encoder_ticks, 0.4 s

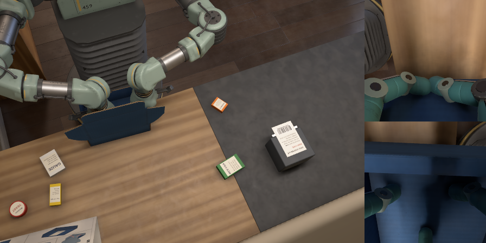R joints 100 29 -106 103 -110 92 76, 486 -117 858, 0 1 -100, -85 53 1, 64, tips 0 -39 147, 34 19 147, -35 21 147. L joints 93 17 -95 96 -120 103 72, 488 32 862, 0 0 -100, 90 44 0, 4, tips 0 12 141, 6 2 136, -11 -7 143. Torso joints 276. Base. Camera 1010 -113 2024, -34 20 -92, 37 93 6
3191,2376,840,3215,792,3090,2917,64,0,-39,147,34,19,147,-35,21,147,3111,2247,965,3137,687,3220,2863,4,0,12,141,6,2,136,-11,-7,143,276,0,0,2048

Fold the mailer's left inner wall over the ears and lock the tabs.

3177,2375,831,3220,778,3080,2931,81,0,-42,147,48,32,148,-42,17,148,3115,2251,965,3139,690,3224,2859,6,0,-4,132,-8,6,128,16,10,123,276,0,0,2048
